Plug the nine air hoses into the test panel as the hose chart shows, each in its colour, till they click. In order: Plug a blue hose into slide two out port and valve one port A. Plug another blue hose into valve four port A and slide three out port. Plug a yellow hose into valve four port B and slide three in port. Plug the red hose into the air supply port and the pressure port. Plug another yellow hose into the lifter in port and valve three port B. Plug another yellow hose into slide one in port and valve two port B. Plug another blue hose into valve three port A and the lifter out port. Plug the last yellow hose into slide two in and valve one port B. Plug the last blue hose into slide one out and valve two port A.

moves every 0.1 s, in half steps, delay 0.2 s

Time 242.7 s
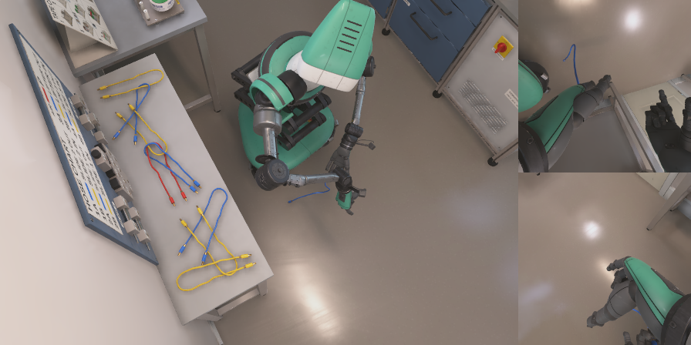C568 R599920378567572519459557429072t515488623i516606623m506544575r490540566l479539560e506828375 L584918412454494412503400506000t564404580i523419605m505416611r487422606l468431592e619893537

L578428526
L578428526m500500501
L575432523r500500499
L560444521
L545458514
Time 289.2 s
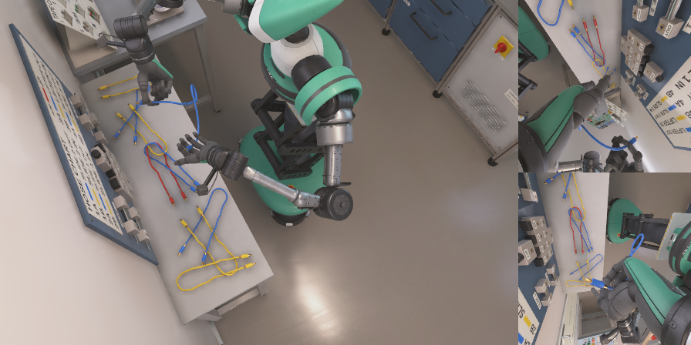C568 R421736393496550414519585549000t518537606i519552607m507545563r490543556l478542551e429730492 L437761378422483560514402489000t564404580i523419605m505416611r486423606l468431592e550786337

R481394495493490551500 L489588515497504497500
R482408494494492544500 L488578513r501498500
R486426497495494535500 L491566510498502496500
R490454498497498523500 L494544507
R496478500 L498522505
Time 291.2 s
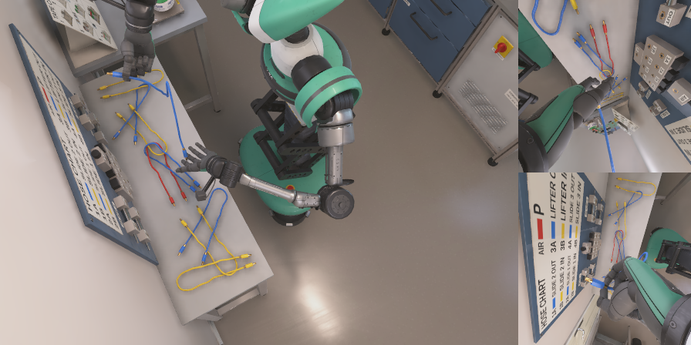C568 R415709391484541410476587544000t518537606i519552607m507545563r490543556l478542551e436716490 L434784382423486563511401491040t569411585i532358598m506353608r480365606l458393597e553793340

Lt500501501m500496495r499494494l497494493
hold
hold
hold
hold
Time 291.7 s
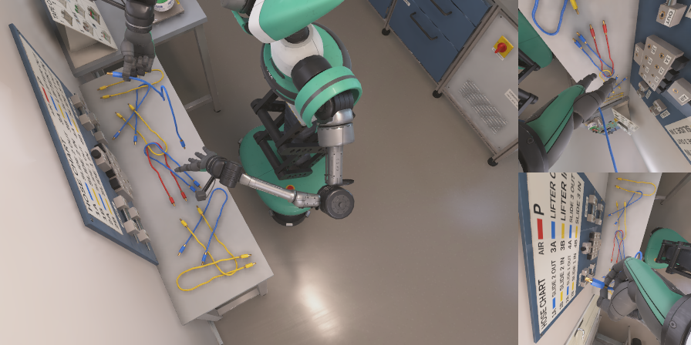C568 R415709391484541410476586544000t519537606i519552607m507545563r490543556l478542551e436716490 L434784382423486563511401491049t569412587i534354593m506343597r477352593l450376582e553793340

hold
hold
hold
hold
hold
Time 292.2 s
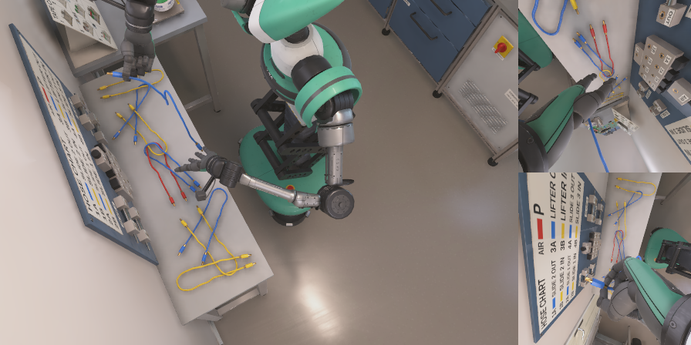C568 R415709391484541410476586544000t519537606i519552607m507545563r490543556l478542551e436716490 L434784382423486563511401491049t569412587i534354593m506343597r477352594l450376582e553793340

hold
hold
hold
hold
hold
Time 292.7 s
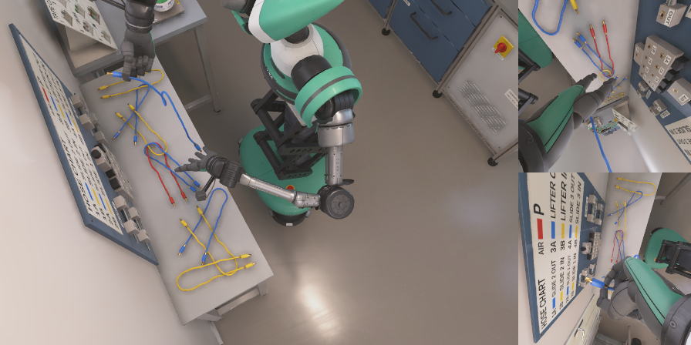C568 R415709391484541410476586544000t519537606i519552607m507545563r490543556l478542551e436716490 L434784382423486563511401491049t569412587i534354593m506343597r477352594l450376582e553793340

hold
hold
hold
hold
hold
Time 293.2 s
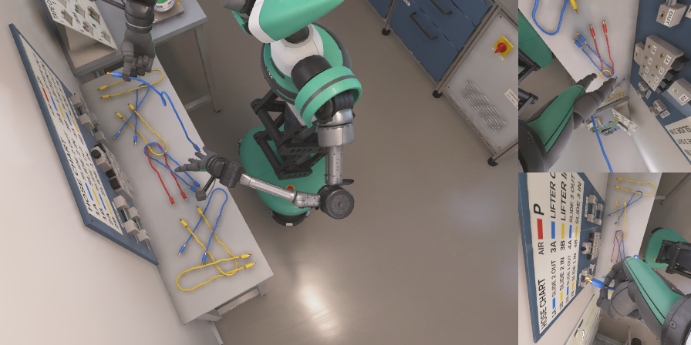C568 R415709391484541410476586544000t519537606i519552607m507545563r490543556l478542551e436716490 L434784382423486563511401491049t569412587i534354593m506343597r477352594l450376582e553793340

hold
hold
hold
hold
hold
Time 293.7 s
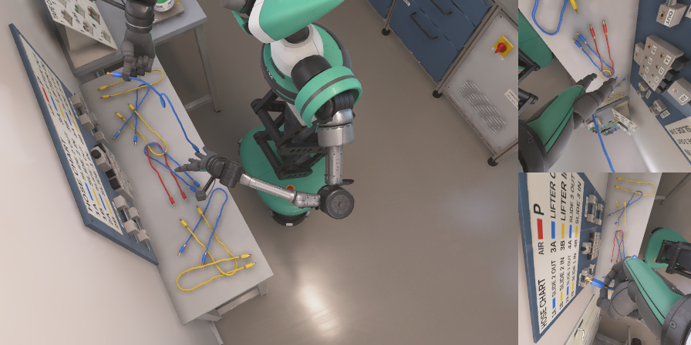C568 R415709391484541410476586544000t519537606i519552607m507545563r490543556l478542551e436716490 L434784382423486563511401491049t569412587i534354593m506343597r477352594l450376582e553793340

hold
hold
hold
hold
hold
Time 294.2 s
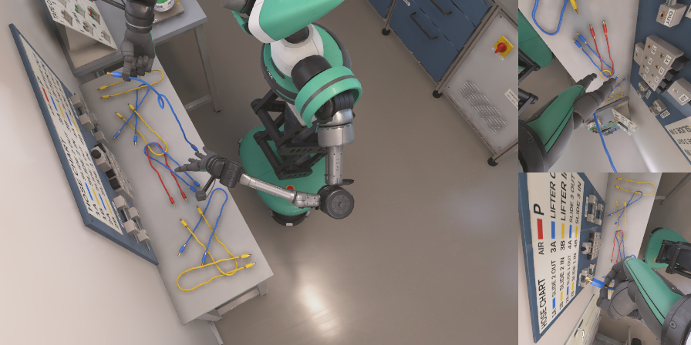C568 R415709391484541410476586544000t519537606i519552607m507545563r490543556l478542551e436716490 L434784382423486563511401491049t569412587i534354593m506343597r477352594l450376582e553793340

hold
hold
hold
hold
hold
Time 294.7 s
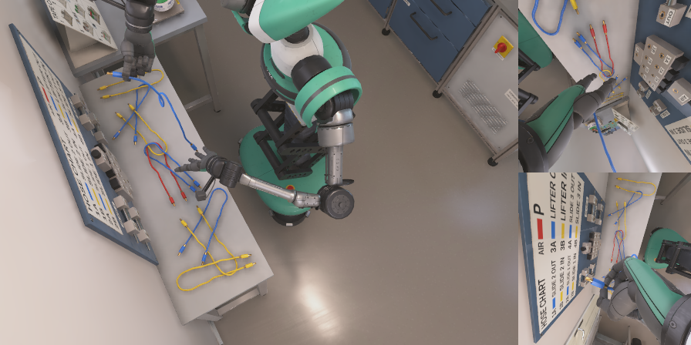C568 R415709391484541410476586544000t519537606i519552607m507545563r490543556l478542551e436716490 L434784382423486563511401491049t569412587i534354593m506343597r477352594l450376582e553793340

hold
hold
hold
L525496481
L548494463503500497500
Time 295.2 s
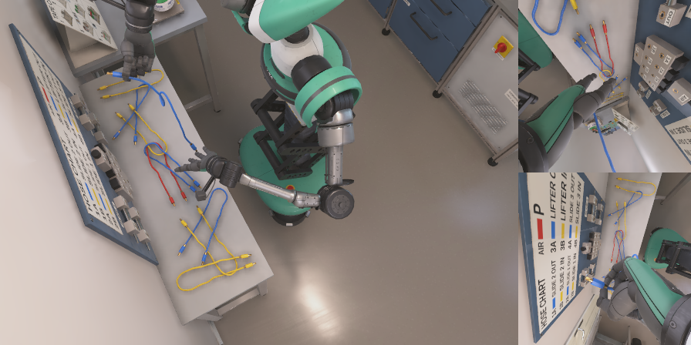C568 R415709391484541410476587544000t519537606i519552607m507545563r490543556l478542551e436716490 L434784382423486563511401491049t569412587i534354593m506343597r477352594l450376582e553793340

L553500465514498481500
L540508481527498465500
L526514496536496455500
L518518501538496452500
L517520504540496451500
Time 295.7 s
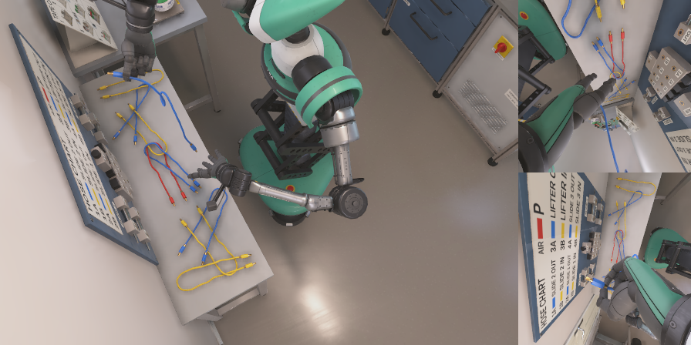C568 R416709391484541410476586544000t519537606i519552607m507545563r490543556l478542551e436716490 L444785376420492559492403476049t569412587i534354593m506343597r477352594l450376582e561787338

L517520504540496451500
L519520503540496449500
L517518504538496450500
L517518504538496452500
L515518505538496452500
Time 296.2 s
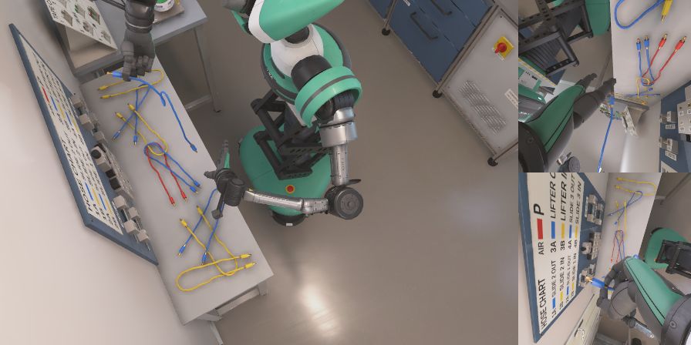C568 R415709391484541410476586544000t519537606i519552607m507545563r490543556l478542551e436716490 L448792376417510555453433442049t569412587i534354593m506343597r477352594l450376582e557787338

L516520502540496451500
L516520502538496452500
L516518502537496452500
L514516503536498455500
L510514502529498464500
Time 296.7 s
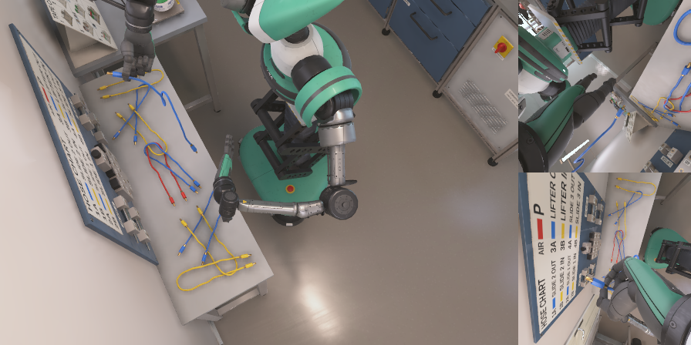C568 R415709391484541410476586544000t519537606i519552607m507545563r490543556l478542551e436716490 L452797377422524558438475426049t569412587i534354593m506343597r477352594l450376582e554789339

L507512501520498475500
L505506502510498487500
L503502501
hold
L500500500500500500500
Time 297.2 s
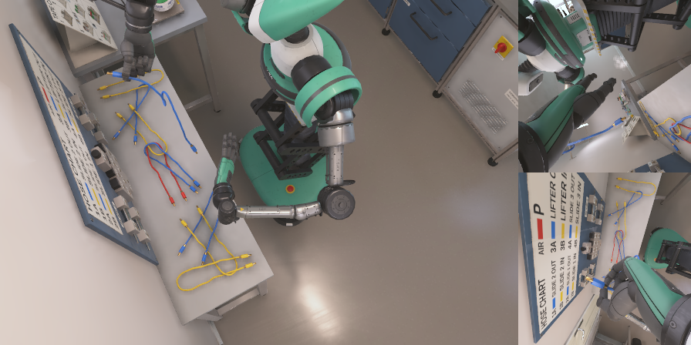C568 R415709391484541410476586544000t519537606i519552607m507545563r490543556l478542551e436716490 L454799378426529560437500423049t569412587i534354593m506343597r477352594l450376582e554791339

hold
hold
L500498500
Lt501502501i499501502m500501502
Lt506521514i494509512m499519518r501508509l501501501
Lt495554532i488520521m498573527r504544527l504518515
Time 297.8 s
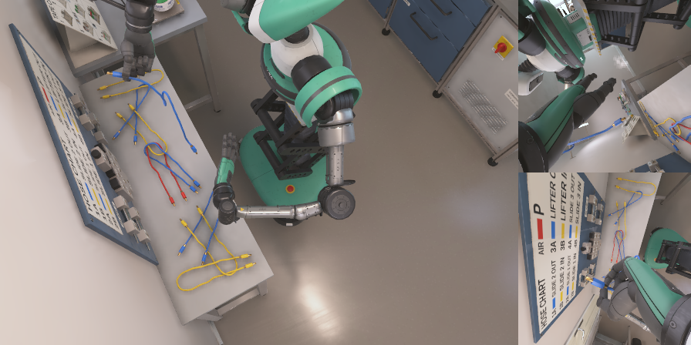C568 R415709391484541410476586544000t519537606i519552607m507545563r490543556l478542551e436716490 L454799377426530561437500423049t569412587i534354593m506343597r477352594l450376582e554791339

Lt463581536i486530524m499604495r510589512l518559520
Lt443576523i488529519m502587456r511595466l526579490
Lt453548506i495521511m498540454r508559445l521561464
Lt476524497i496511505m500508479l514525463
Lt491509497i498504501m501501494l505502481
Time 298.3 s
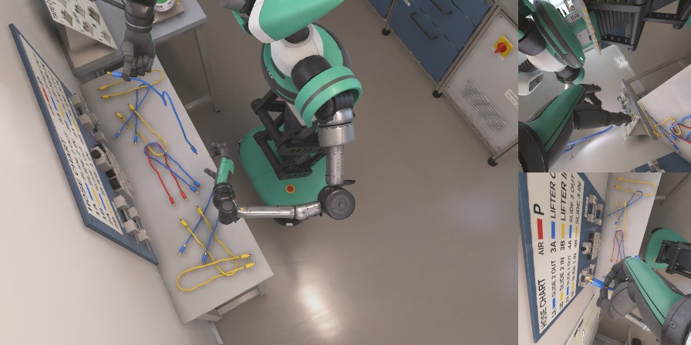C568 R415709391484541410476586544000t519537606i519552607m507545563r490543556l478542551e436716490 L454799377426530561437500423062t530497627i518387621m505454588r489455592l469452591e554791339

Lm501500496l501500493
L496498506496500495500t498491501i499504501r500500499l501500496
L485494515487500488500t500485502i500507501
L473488529476498479500t500486501i500511500
L465484536466498471500
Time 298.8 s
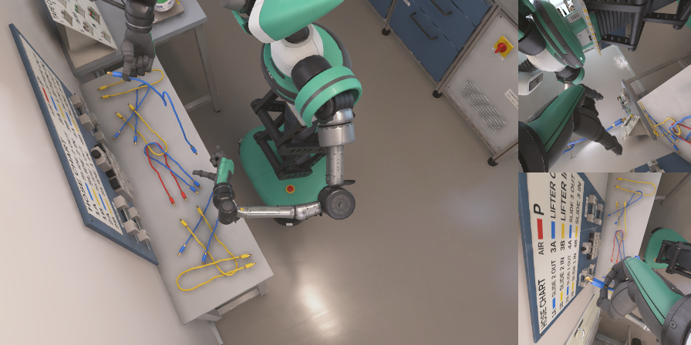C568 R415709391484541410476586544000t519537606i519552607m507545563r490543556l478542551e436716490 L454799378427532560437500423064t515508624i515401626m506456574r490460566l479461560e552790339

L462484539463498468500
L462484539463498468500t500500497i500505490
L463492537470498474500t500496493i500511482
L464502532480498482500t501490485i501510484
L465512530490498491500t501490484i501509491
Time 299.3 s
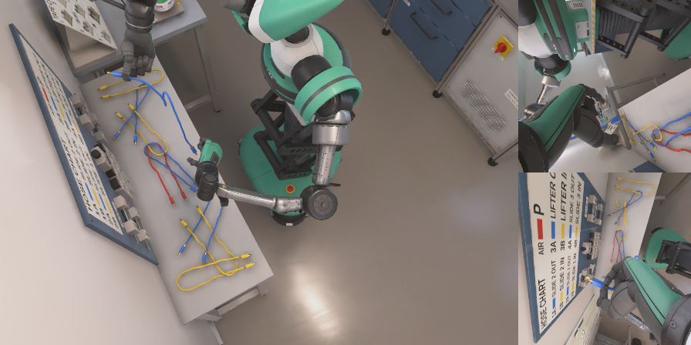C568 R415709391483541410476586544000t519537606i519552607m507545563r490543556l478542551e436716490 L444797387439566544437493423042t515494623i515418617m506456574r490460566l479461560e533784338

L469516526t501490489i501510498
L477512518t501489495i501505500
L489506509500500500500t501490498i501505500
Lt500499499i501504499l500500499
Lt500495498i502511496m500500497r500500498l500500498
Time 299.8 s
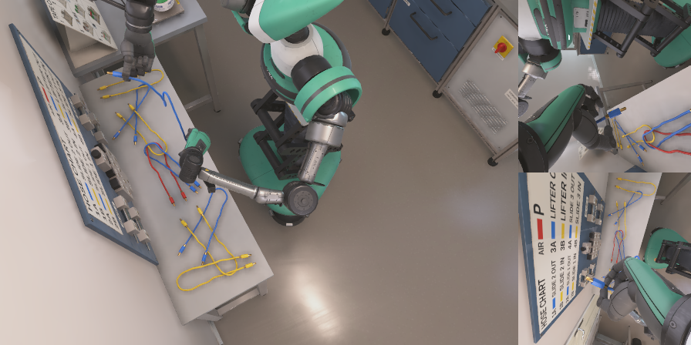C568 R415709391484541410476586544000t519537606i519552607m507545563r490543556l478542551e436716490 L437800392442571540437492423020t517479607i517430608m506456574r490460566l479461560e525784341

Lt500501500i500501500m499500500r499500500l500500499
Lt500498500m500500501r500500501l500500501
Lt500497500i500504500m500500501r500499500l501500500
Lt500499501i500502501m500500501r500499500l500500501
L498500496t501496500
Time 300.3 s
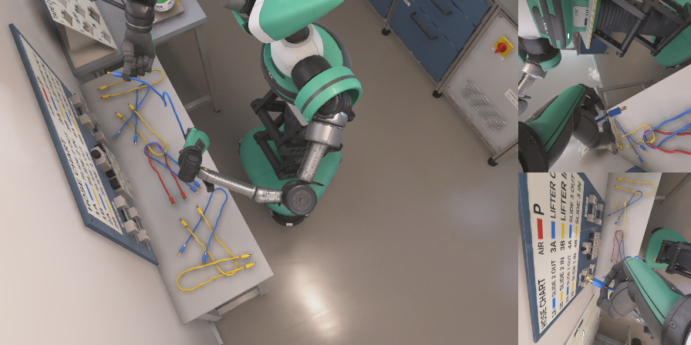C568 R415709391484541410476586544000t519537606i519552607m507545563r490543556l478542551e436716490 L437800393442571540437492423013t517474606i518435607m506456574r490460566l479461559e525784341

L497500493t501496499i500502499m500500499l500500499
L497500493t500498500i500502500m501500500l501500500
Lt500496500i500505500m501500500
Lt500497501m500500501r500501500
Lt500496500i500505500
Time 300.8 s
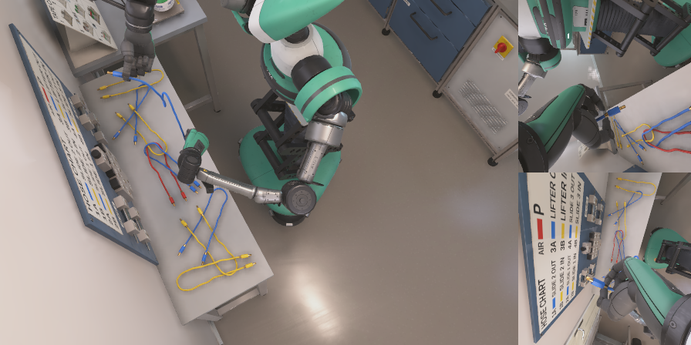C568 R415709391484541410476586544000t519537606i519552607m507545563r490543556l478542551e436716490 L437800391442571540437492423007t517470606i518439608m507457574r490459566l479461559e525784341

Lt500497500i501505500
Lt500497500i501505500
Lt500497500i501505500
Lt500497500i499500500
Lt501493496i501508495m500500498r500499499l500500499
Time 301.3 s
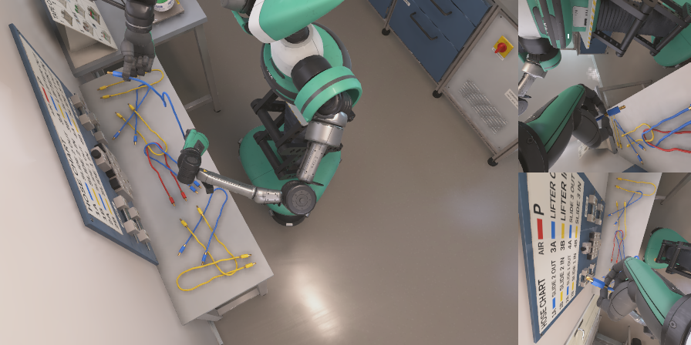C568 R415709391484541410476587544000t518537606i519552607m507545563r490543556l478542551e436716490 L437800391442571540437492423000t517465607i519445608m506457574r490460566l479461560e525784341

Lt502484490i503516489m500500497r500500497l500500497
Lt503478485i505522484m500500497
Lm500500497r500500497l501500497
Lt503482489i504517488m500500497r500500497l501499497
Lt502487493i503513492m500500497
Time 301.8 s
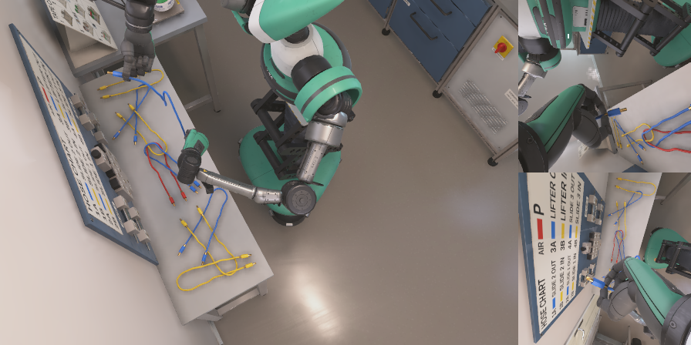C568 R415709391484541410476586544000t518537606i519552607m507545563r490543556l478542551e436716490 L437800391442571540437492423000t518463606i519448607m507456571r490460563l479461557e525784341

Lt501490495i502510494m500500497r500500497l500500498
Lm500500497r500499497l500500498
Lm500500497l500500498
hold
Lm500500497r500499498l500499498
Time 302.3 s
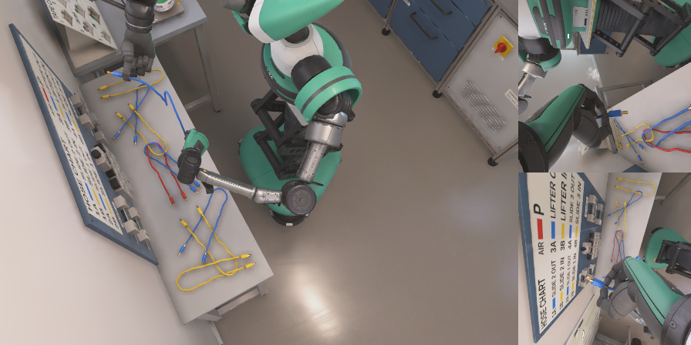C568 R415709391484541410476586544000t518537606i519552607m507545563r490543556l478542551e436716490 L437800391442571540437492423000t518463606i519448608m507456567r490460559l479460553e525784341

hold
hold
L501500502m500499499r499499499l500499499
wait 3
R497532493 L495506489490512506500
R496568484499498498500 L487514475477524514500
R491606478498496496500e472544520 L480520463469536519500
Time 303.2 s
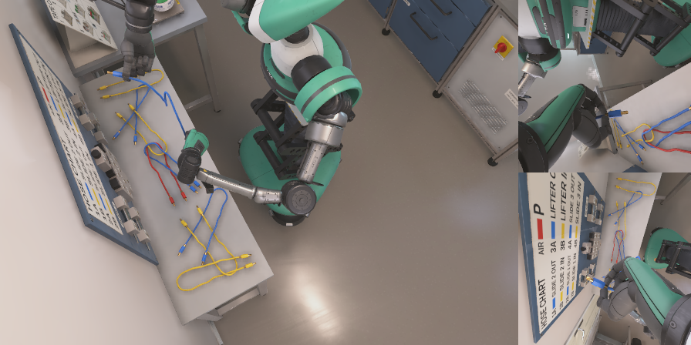C568 R415711391483541410476587544000t518537606i519552607m507545563r490543556l478542551e435717490 L437801391442571540435490425000t518463606i519448608m507455563r490458556l478458551e524784341

R489622474498496494500e470554521 L476524458463542522500
R491632473498496494500 L476526453460546523500t501488494i502512493r500499500
R493634473498496496500 L476526453461546525500t502486492i503514491
R493634473498496496500 L478526453461546525500t502484490i503516489
R492632471498496496500 L476528453459546526500t503481488i504518487
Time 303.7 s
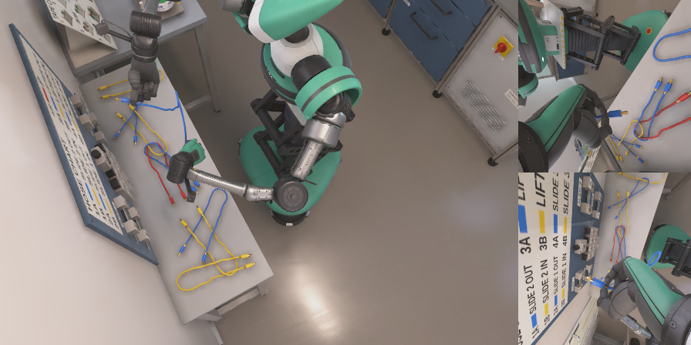C568 R413741384488540409477588542000t518537606i519552607m507545563r490543556l478542551e428730494 L431807380443572540419458460000t518463606i519448608m507455563r490457556l478458551e517779343

R490632472498496496500 L476528452459546526500t503479486i505519485
R491634473498496496500 L476528452461546525500t503477484i505521483
R491634473496496495500 L478526453461544525500
R491632473496496495500 L478526451459544526500t503478485
R491628473498496496500e498552484 L476526452459546526500
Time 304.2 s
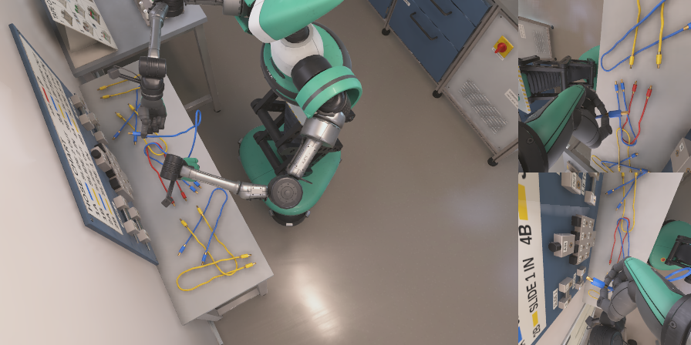C568 R412772378492539408479589540000t518537606i519552607m507545563r490543556l478542551e425746493 L426814369443573539423436506000t518463606i519448608m507455563r490457556l478458551e515775342

R494620474499496498500 L476528452461546525500
R493596479499496498500 L476528452462544524500
R497568486 L472524453464540523500
R497534493 L458516455473530518500
L443508456483518511500
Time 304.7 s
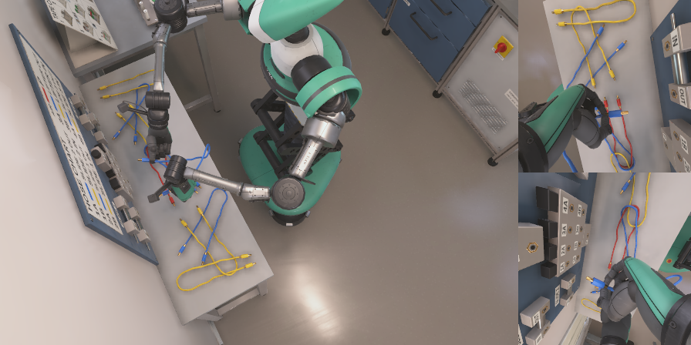C568 R410800372496538407480590538000t518537606i519552607m507545563r490543556l478542551e425758489 L420821357443573537449433555000t518463606i519448608m507455563r490457556l478458551e518775340

L439502462
L445500471497502503500
L467500483
L487498495
Lt503479486i505520485
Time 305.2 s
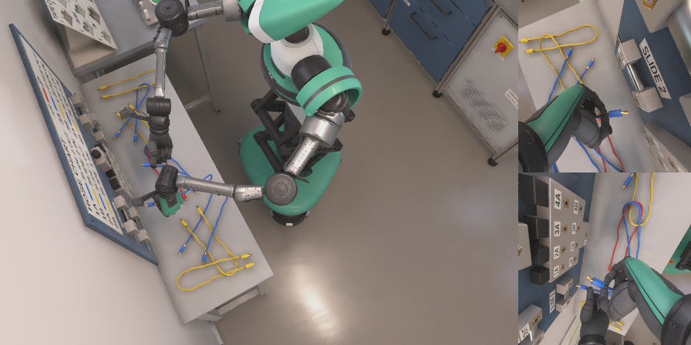C568 R409804371496538407480590538000t518537606i519552607m507545563r490543556l478542551e425759489 L406823347442573536462437567000t518463606i519448608m507455563r490457556l478458551e509773345

Lt502483490i504516489m500499499r500499499l500499500
Lt501488493i503512492m500499498r500499498l500499499
Lt501489494i503511493m500499499r500499499
hold
Lm500500501l501501501
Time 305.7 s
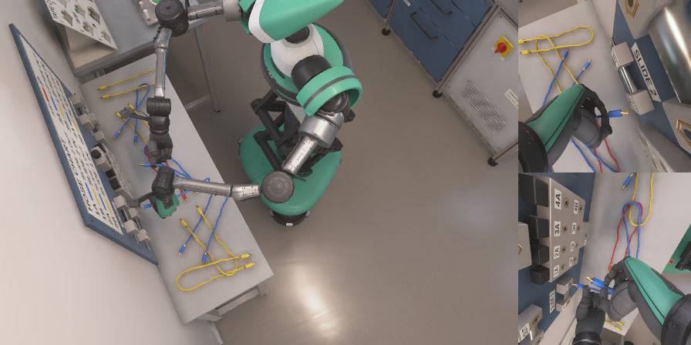C568 R410803371496538407480590538000t518537606i519552607m507545563r490543556l478542551e425759489 L406823347442573536461437567000t518463606i519448608m507454561r490456555l478457550e509774345

hold
L500498500501496497500
L500500500503490497500
L498500501504482494500
L498500501505476491500
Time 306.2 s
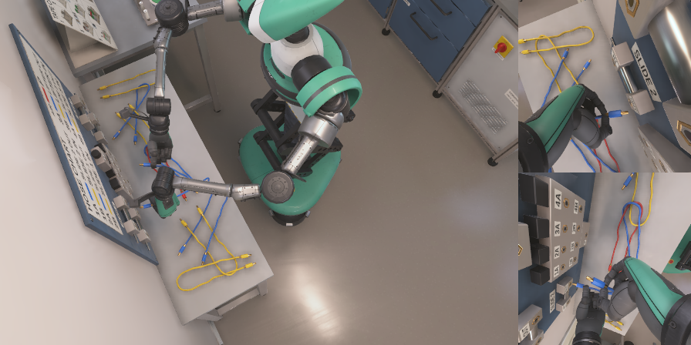C568 R410803371496538407480590538000t518537606i519552607m507545563r490543556l478542551e425759489 L406823347442574535459437565000t518463607i519448608m507454562r490456555l478458550e509773346

L497498499504472490500
L498498501504472490500
L498500501503476492500
L498500501504482494500
L500500500503490497500
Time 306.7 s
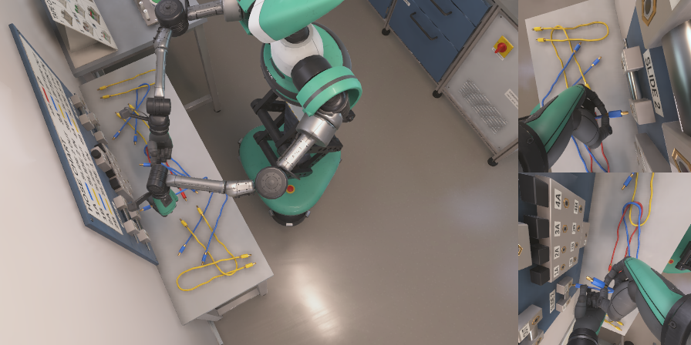C568 R410803371496538407480590538000t518537606i519552607m507545563r490543556l478542551e425759488 L406823347441577525442438553000t518463607i519448608m507454562r490456555l478458550e503772349

hold
hold
hold
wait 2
L498498496500498500500
L496498495
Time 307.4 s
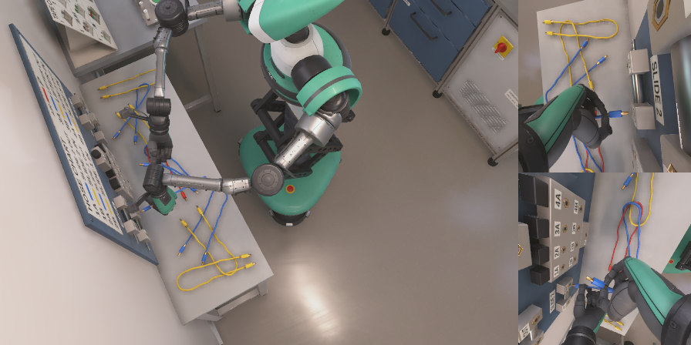C568 R410803371496538407480590538000t518537606i519552607m507545563r490543556l478542551e425759489 L406823347441577523438438548000t518463607i519448608m507454562r490456555l478458550e502772350

L491498495500498500500
L490498496
L490498496
L491498495
L495494493
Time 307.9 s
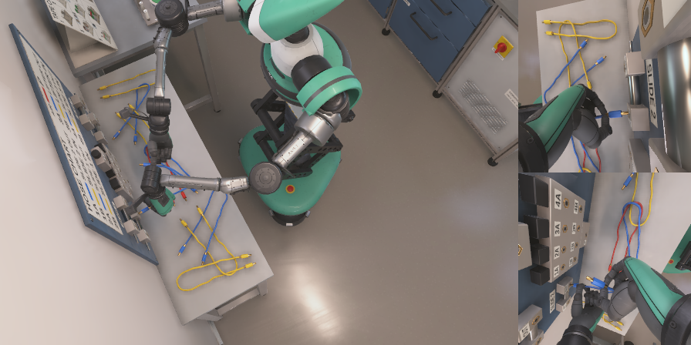C568 R410803371496538407480590538000t518537606i519552607m507545563r490543556l478542551e425759489 L404823345441578522437438547000t518463607i519448608m507454562r490456555l478458550e500771352

L496490491t501486492i503514491r500501500
L497486488t502484490i504516489
L497488488t502482489i504517488
L495490489t503480487i504519486
L494496492t504478485i505521484
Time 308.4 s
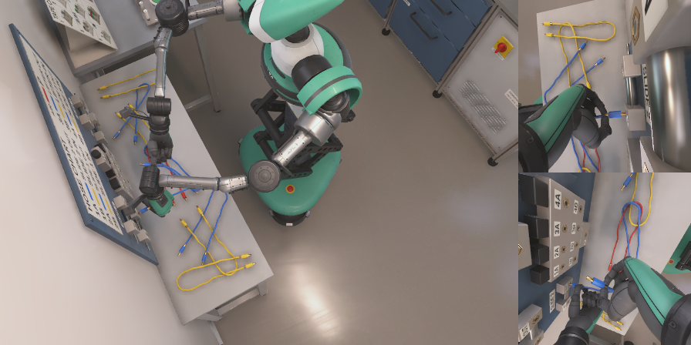C568 R410803371496538407480590538000t518537606i519552607m507545563r490543556l478542551e425759489 L404821344441578522437438548000t517463607i519448608m507454562r490457556l478458550e500770352

L490496491t504477484i505522483
L483496490
L475496487
R497502499499500498500 L472496484
L477496486
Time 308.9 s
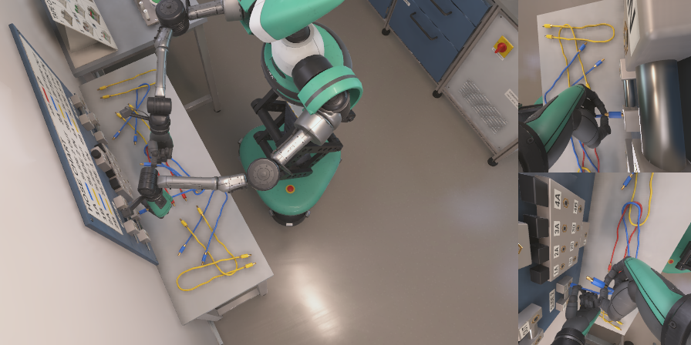C568 R410803371496538407480590538000t518537606i519552607m507545563r490543556l478542551e425759489 L402821343441578522437439547000t515462607i519447608m507454562r490457556l478458550e498769354

L485494489
L485492489
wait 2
L491492493
L499494498
L505494502
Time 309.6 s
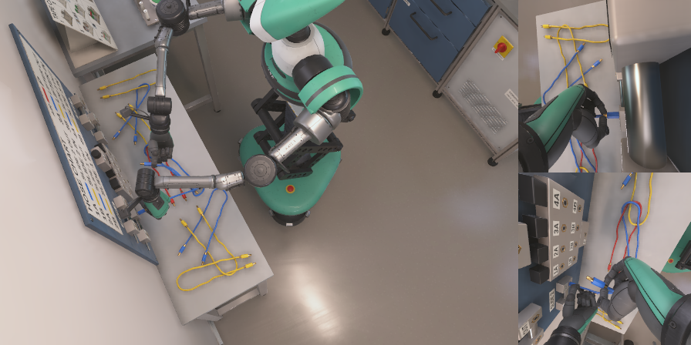C568 R410803372496537407480591537000t519537605i519552607m507545563r490543556l478542551e425759489 L401821342441578522437439547000t513461607i519447608m507454562r490457556l478458550e496769355

L510494504
L510494504
Lt507479485i505521484
Lt506482488i504518487
Lt507479486i505519485
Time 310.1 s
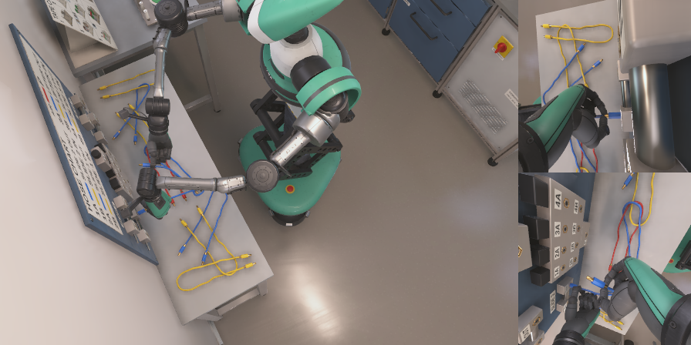C568 R409804371496537407481591537000t519537605i519552607m507545563r490543556l478542551e425759489 L402821342441577522437438547000t514462607i519448608m507454562r490457556l478458550e499769352

Lt507477483i505521482
R505512491501498497500 L503496503t507480486i505518485m500501501r500500501l500500501
R506534474505492491500 L500498500t505490493i502507493m500500502r500501504l501502502
R496544458506490489500 L502500499t504503499i499492498m500501506r500502509l501502505
R470536454505492491500 L504500500t504508499i499487499m500501507r500502505l501502507
R453518459502496495500 L507500501t503509500i498487500l500501506
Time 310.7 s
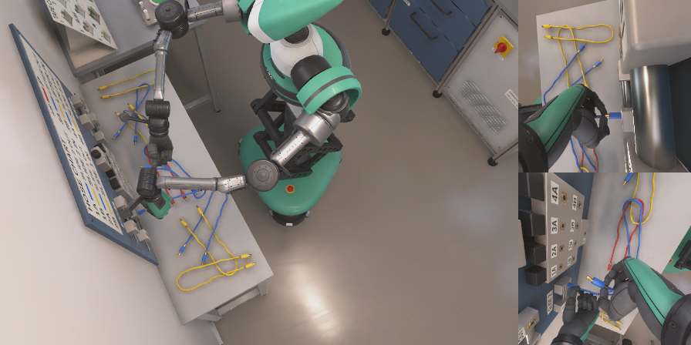C568 R410808368501539408483591539000t519537605i519552607m507545563r490543556l478542551e426762483 L402821342441578522437438547000t514462607i519448608m507455564r490458558l478460552e498769353

R448506467 L507498501t502508500i499492501r500500502
R459500478 L514488503t500503500i499498500m499500505r500500502l500500502
L528470499t499500500i500501500r500500502
L552454505t499499500r500500502
L577446514t500499500m500500501
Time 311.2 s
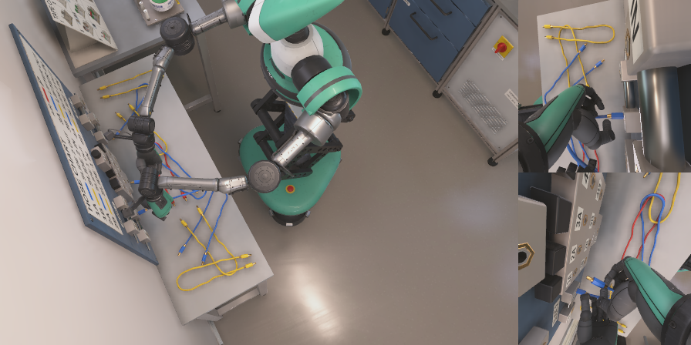C568 R400812359505541409485591540000t519537605i519552607m507545563r490543556l478542551e430764472 L405819343441578522437438547011t518472606i517434607m506456572r490459564l478461559e502769350

L595450532506498498500t500502500i500498500
R500498500 L603456551513494495500
L600470574527486491500
L590484593540480488500t500501500
L583498606550476486500
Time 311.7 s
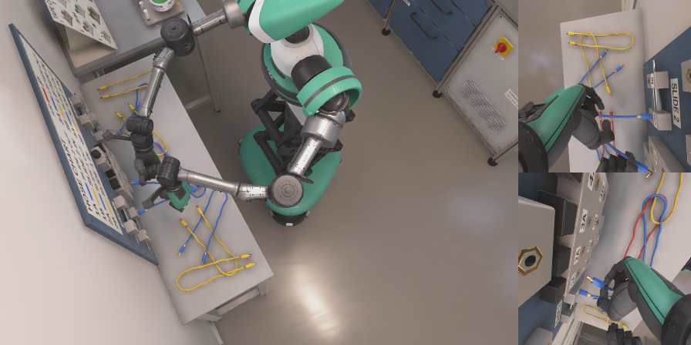C568 R400812359505541409484591540000t519537605i519552607m507545563r490543556l478542551e430764472 L425807350441577524435437542013t517473606i518433607m506456574r490459566l479461560e520769338

L581504612555476486500
L579504612557474485500
L576502611557474485500
L559502612557474485500
L532504608559474485500
